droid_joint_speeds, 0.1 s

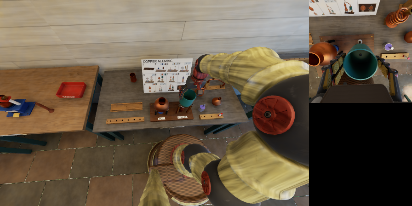R joints 10 -16 31 114 0 50 -11, 411 -67 245, 1 0 -100, 0 -100 0, 90. Torso joints 120. Base. Camera 38 187 872, 47 -3 -88, -6 -100 0

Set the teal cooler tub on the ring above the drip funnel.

[-0.01, 0.03, 0.03, 0.00, 0.00, -0.06, 0.01, 0.35, 0.000, 0.000, 0.000, 0.00]
